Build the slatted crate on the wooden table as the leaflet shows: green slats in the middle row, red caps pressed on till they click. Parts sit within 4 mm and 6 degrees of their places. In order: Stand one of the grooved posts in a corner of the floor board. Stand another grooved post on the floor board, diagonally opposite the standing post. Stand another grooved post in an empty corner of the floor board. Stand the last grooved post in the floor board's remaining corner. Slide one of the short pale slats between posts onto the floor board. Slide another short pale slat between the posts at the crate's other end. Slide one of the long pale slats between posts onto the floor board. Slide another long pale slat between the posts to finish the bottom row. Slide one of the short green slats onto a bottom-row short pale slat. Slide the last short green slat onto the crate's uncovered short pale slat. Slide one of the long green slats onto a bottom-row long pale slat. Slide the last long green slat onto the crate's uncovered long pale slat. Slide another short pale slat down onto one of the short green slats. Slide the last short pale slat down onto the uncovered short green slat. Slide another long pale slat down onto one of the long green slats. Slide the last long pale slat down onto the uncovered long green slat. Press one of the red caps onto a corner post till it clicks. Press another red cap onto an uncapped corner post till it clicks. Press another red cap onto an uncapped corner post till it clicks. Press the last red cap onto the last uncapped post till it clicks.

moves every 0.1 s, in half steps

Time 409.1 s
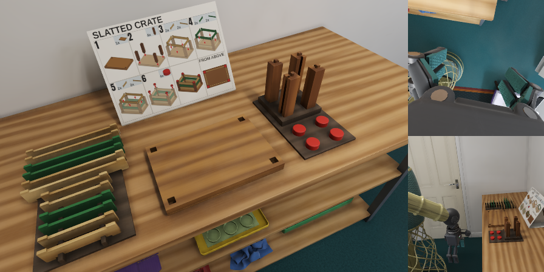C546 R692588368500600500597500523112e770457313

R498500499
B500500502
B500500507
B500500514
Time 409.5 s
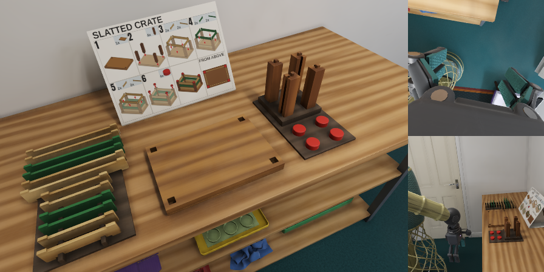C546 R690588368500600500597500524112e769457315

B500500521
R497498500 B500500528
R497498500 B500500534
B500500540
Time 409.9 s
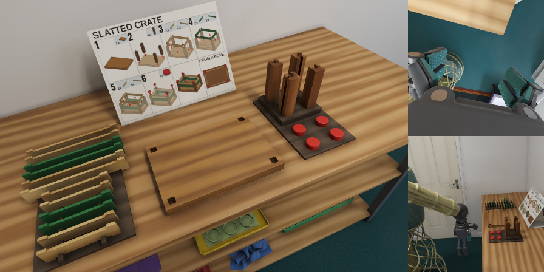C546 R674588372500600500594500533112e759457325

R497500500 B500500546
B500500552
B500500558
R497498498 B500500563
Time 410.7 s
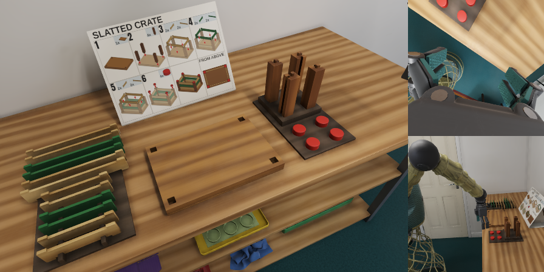C546 R605588371500600500575500567112e705456359

B500500579
R498498499 B500500581
B500500582
B500500583
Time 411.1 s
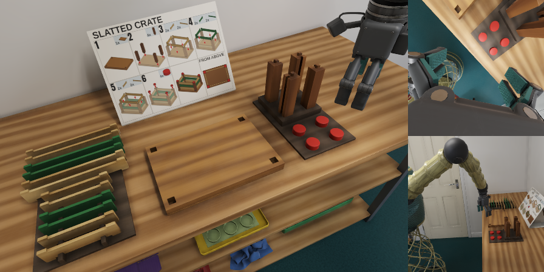C546 R564588357500600500556500583112e663456370

B500500583
B500500582
B500500581
B500500579
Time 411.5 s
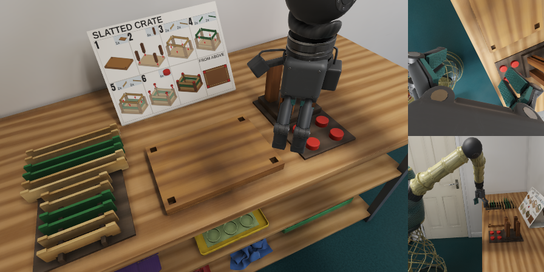C546 R527588332500600500533500594112e620456370

B500500576
B500500574
B500500571
B500500566
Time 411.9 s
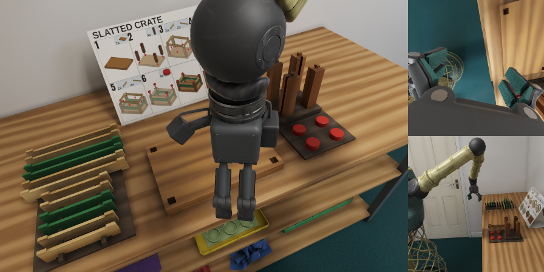C546 R500588303500600500511500599112e581456360

B500500561
B500500557
B500500552
B500500546
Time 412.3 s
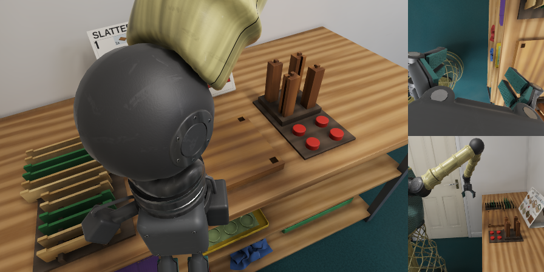C546 R485588278500600501494499600112e554456347

R502500501 B500500540
B500500533
B500500526
R502498501 B500500520
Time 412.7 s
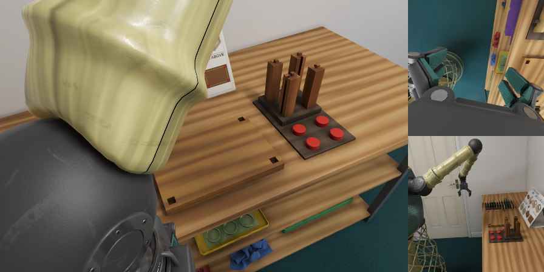C546 R478588263500600501485499599112e539457337

B500500514
R502498501
B502500498
B506500490
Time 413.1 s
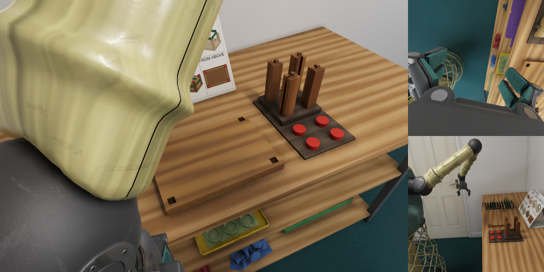C546 R477588261500600501483499599112e536457335

B510500481
B515500472
R502500501 B521499463
B525499455
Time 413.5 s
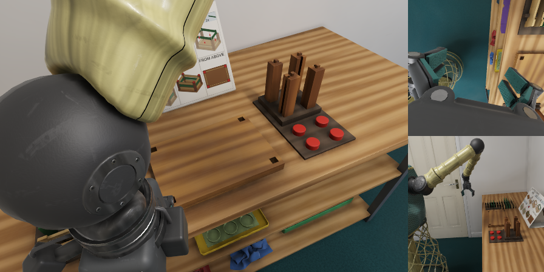C546 R476588276500600501493499600112e541457343

B529499449
R500500500 B533498442
B537498435
R500500503 B540498432
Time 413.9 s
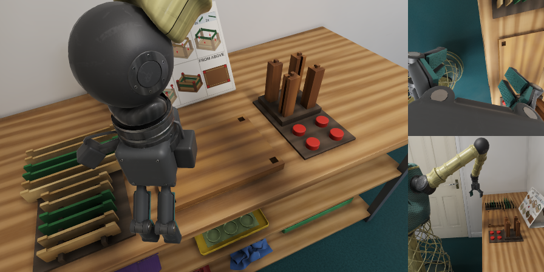C546 R478588304500600500511500599112e554457357

B542497427
B543497423
R503500500 B545497422
B546497421
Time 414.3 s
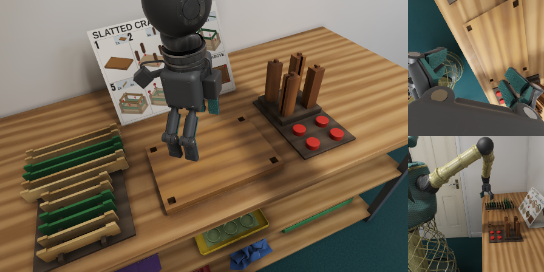C546 R488588339500600500535500594112e574457372

B545496420
B545496421
B544497425
B542497427
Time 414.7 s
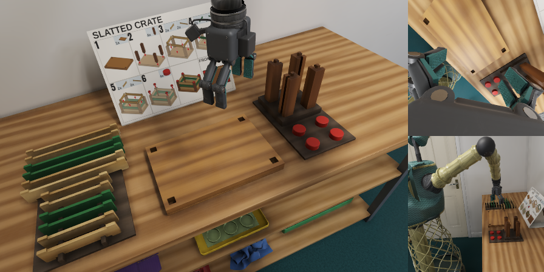C546 R506588370500600500556500583112e598457382

B540497430
B538497435
B534498441
B530498448
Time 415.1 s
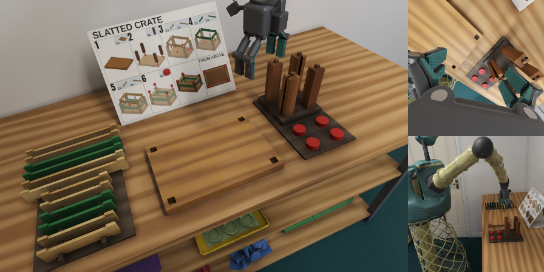C546 R526588392500600500571500570112e619457386

R497498498 B527498454
B522499462
B517499471
R498498496 B512499478
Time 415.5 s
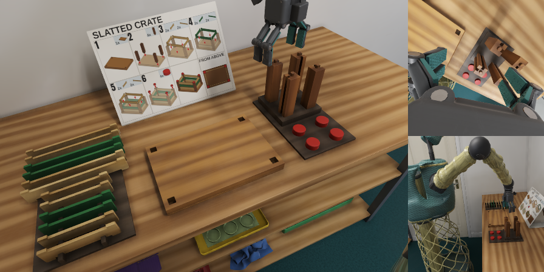C546 R539588403500600500579500562112e632457386

B507499487
R497498498
hold
hold
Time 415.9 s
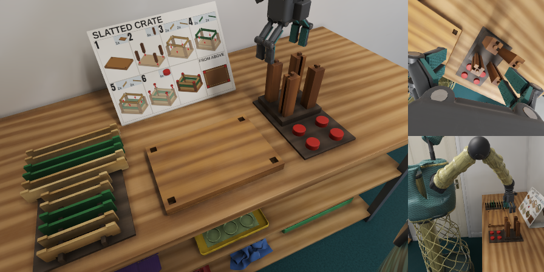C546 R540588404500600500579500561112e633457387

hold
R504502498500504500460 B500500500
R509506494500510500460
R516514487500518500460
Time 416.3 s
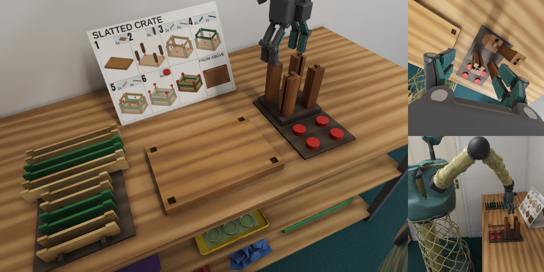C546 R541589403500600500583500556075e634457386

R524518483502524501465
R527518482502524501500
R523516485500522500500
R515512489500516500500
